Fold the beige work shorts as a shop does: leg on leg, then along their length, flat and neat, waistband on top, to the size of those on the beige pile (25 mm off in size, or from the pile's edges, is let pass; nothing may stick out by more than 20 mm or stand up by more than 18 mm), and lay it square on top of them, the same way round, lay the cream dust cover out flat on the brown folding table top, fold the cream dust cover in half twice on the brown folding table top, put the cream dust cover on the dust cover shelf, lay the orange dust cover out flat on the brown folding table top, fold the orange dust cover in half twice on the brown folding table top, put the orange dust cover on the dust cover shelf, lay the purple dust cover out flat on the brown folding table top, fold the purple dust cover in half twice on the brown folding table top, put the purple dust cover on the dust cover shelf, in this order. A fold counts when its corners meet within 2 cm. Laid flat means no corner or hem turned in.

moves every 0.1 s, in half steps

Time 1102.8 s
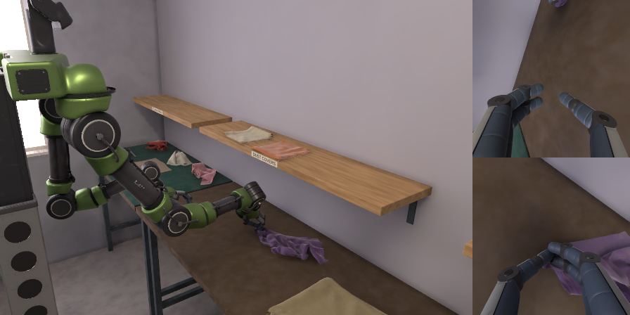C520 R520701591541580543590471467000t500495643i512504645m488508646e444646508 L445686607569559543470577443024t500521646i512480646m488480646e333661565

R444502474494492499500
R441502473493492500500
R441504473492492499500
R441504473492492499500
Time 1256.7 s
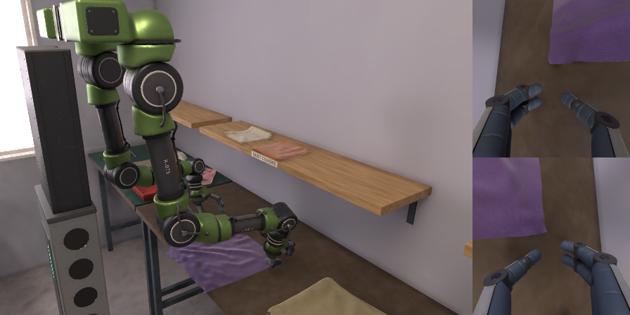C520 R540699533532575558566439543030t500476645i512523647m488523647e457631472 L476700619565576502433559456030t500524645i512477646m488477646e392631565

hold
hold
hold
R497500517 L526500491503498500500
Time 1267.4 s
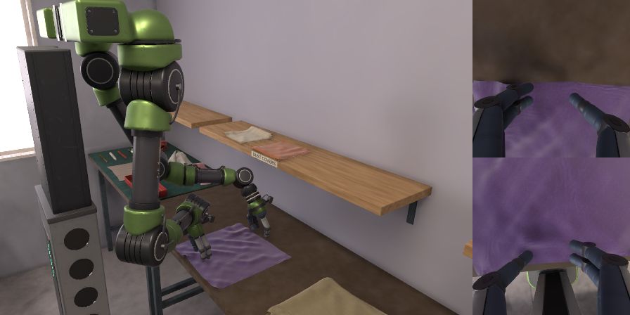C520 R464699543518598507555496416056t500463645i512536647m488535647e440628443 L523699581516597516555505416055t500537645i512465647m488464646e422624568

R496464498 L497462500
hold
hold
R498496501
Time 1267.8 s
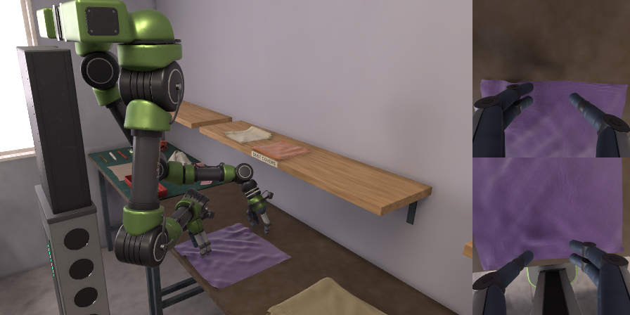C520 R464696543518598507555495416055t500464645i512536647m488535647e440627442 L523696582516597516555505416055t500537645i512465647m488464646e421624568

hold
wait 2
R498514494500498500500 L496514498500498500500
R498530487500496500500 L494528495500496500500
R497542482500494500500 L491540491500494500500
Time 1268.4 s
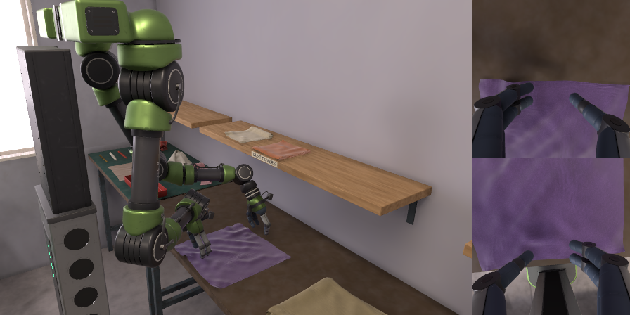C520 R464697542518598507555495417055t500464645i512536647m488535647e440627442 L522697581516597516555505417055t500537645i512465647m488464646e421624568

R497546482500494500500 L493544490500494500500
R498538487 L493538493
R499532491 L495530494
R499524496 L496524498
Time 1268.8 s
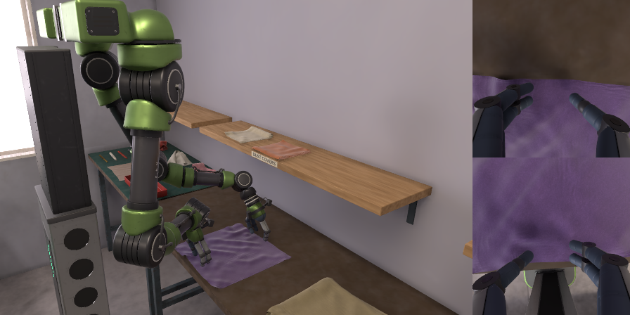C520 R464704540518598507557495418055t500464645i512536647m488535647e439627441 L521704580515597517558505418055t500537645i512465647m488464646e421624567

R499522498 L496522498
R497520500 L497520500
R497520500 L497520500
R497514500
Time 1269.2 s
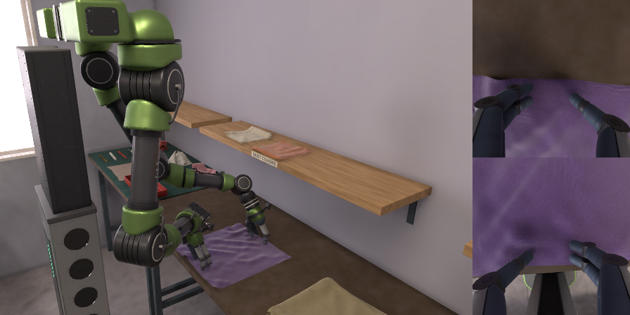C520 R464707540518598507557495418055t500464645i512536647m488535647e439627442 L521707580515597517558505418055t500537645i512465647m488464646e422624568

R497508500
Rt500499501
hold
hold
Rt500507501i500492500m500492500 Lt500492500i500508500m500508500
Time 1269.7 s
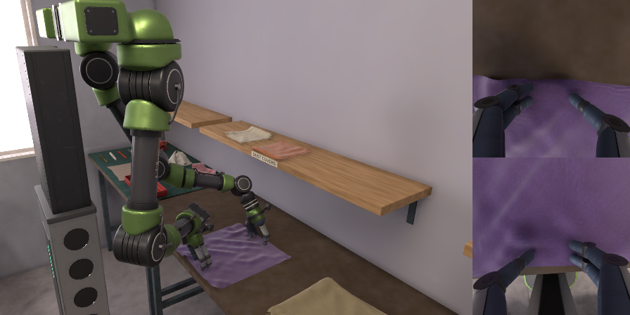C520 R464708540518598508557496418054t500465645i512536647m488536647e439627442 L521708580516597516558505418055t500536645i512465647m488464646e423624568

Rt500512500i500488500m500488500 Lt500488500i500512500m500512500
Ri500488500m500488500 Li500512500m500512500
Rt500513500i500488500m500488500 Lt500488500i500512500m500512500
Rt500512500i500488500m500498500 Lt500488500i500512500m500512500
